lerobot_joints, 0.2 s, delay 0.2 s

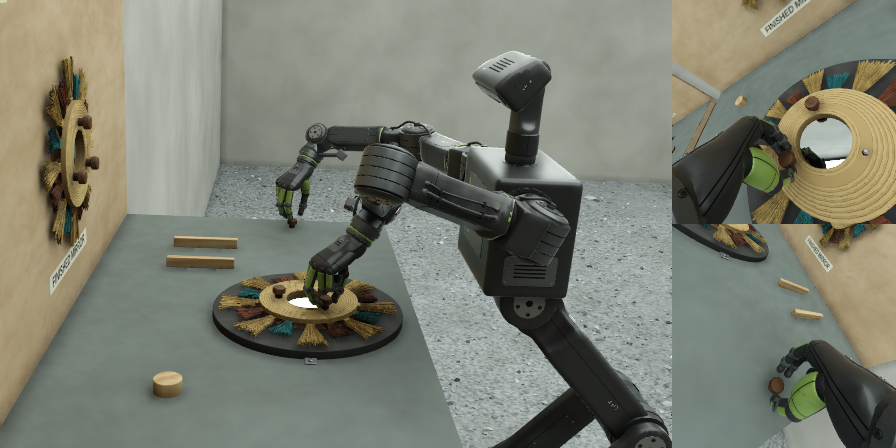R joints 89 75 -98 48 132 -74 -79, 458 -587 883, 0 0 -100, 70 71 0, 34, tips 14 22 124, 24 71 125, 7 71 125, -10 41 66, -21 39 59. L joints 113 16 -115 125 69 -86 132, 400 51 904, 0 0 -100, -92 -38 0, 22, tips 16 -30 123, 23 -67 125, 6 -66 125, -10 -40 65, -21 -40 58. Torso joints 358. Base. Camera 508 1628 1580, -7 -95 -31, -100 6 6
{"right_j1.pos": 89.1, "right_j2.pos": 74.6, "right_j3.pos": -97.6, "right_j4.pos": 48.1, "right_j5.pos": 131.9, "right_j6.pos": -74.1, "right_j7.pos": -79.5, "right_grip.pos": 35, "right_thumb_x.pos": 14.3, "right_thumb_y.pos": 22.2, "right_thumb_z.pos": 124.0, "right_index_x.pos": 23.9, "right_index_y.pos": 71.1, "right_index_z.pos": 125.4, "right_middle_x.pos": 6.8, "right_middle_y.pos": 71.0, "right_middle_z.pos": 125.1, "right_ring_x.pos": -9.8, "right_ring_y.pos": 40.5, "right_ring_z.pos": 65.9, "right_little_x.pos": -20.9, "right_little_y.pos": 39.4, "right_little_z.pos": 59.3, "left_j1.pos": 113.3, "left_j2.pos": 16.0, "left_j3.pos": -115.1, "left_j4.pos": 124.5, "left_j5.pos": 69.4, "left_j6.pos": -85.9, "left_j7.pos": 132.1, "left_grip.pos": 23, "left_thumb_x.pos": 15.6, "left_thumb_y.pos": -29.5, "left_thumb_z.pos": 123.5, "left_index_x.pos": 23.4, "left_index_y.pos": -66.9, "left_index_z.pos": 124.8, "left_middle_x.pos": 6.0, "left_middle_y.pos": -66.1, "left_middle_z.pos": 124.7, "left_ring_x.pos": -9.9, "left_ring_y.pos": -40.4, "left_ring_z.pos": 65.0, "left_little_x.pos": -21.4, "left_little_y.pos": -39.6, "left_little_z.pos": 58.5, "t1.pos": 357.8, "forward.pos": 0.0, "left.pos": 0.0, "turn_left.pos": 0.0}

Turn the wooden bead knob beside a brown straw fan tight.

{"right_j1.pos": 88.8, "right_j2.pos": 74.5, "right_j3.pos": -97.6, "right_j4.pos": 47.8, "right_j5.pos": 132.1, "right_j6.pos": -74.0, "right_j7.pos": -79.8, "right_grip.pos": 35, "right_thumb_x.pos": 14.0, "right_thumb_y.pos": 21.6, "right_thumb_z.pos": 123.9, "right_index_x.pos": 24.0, "right_index_y.pos": 71.0, "right_index_z.pos": 125.5, "right_middle_x.pos": 6.8, "right_middle_y.pos": 71.0, "right_middle_z.pos": 125.1, "right_ring_x.pos": -9.8, "right_ring_y.pos": 40.5, "right_ring_z.pos": 65.9, "right_little_x.pos": -21.5, "right_little_y.pos": 39.5, "right_little_z.pos": 58.9, "left_j1.pos": 116.5, "left_j2.pos": 33.1, "left_j3.pos": -122.4, "left_j4.pos": 130.3, "left_j5.pos": 55.0, "left_j6.pos": -51.6, "left_j7.pos": 84.8, "left_grip.pos": 5, "left_thumb_x.pos": 15.6, "left_thumb_y.pos": -42.2, "left_thumb_z.pos": 120.1, "left_index_x.pos": 22.7, "left_index_y.pos": -60.8, "left_index_z.pos": 123.5, "left_middle_x.pos": 5.5, "left_middle_y.pos": -58.7, "left_middle_z.pos": 122.3, "left_ring_x.pos": -9.9, "left_ring_y.pos": -40.4, "left_ring_z.pos": 60.9, "left_little_x.pos": -20.5, "left_little_y.pos": -39.6, "left_little_z.pos": 54.9, "t1.pos": 359.1, "forward.pos": 0.2, "left.pos": -0.1, "turn_left.pos": 0.0}
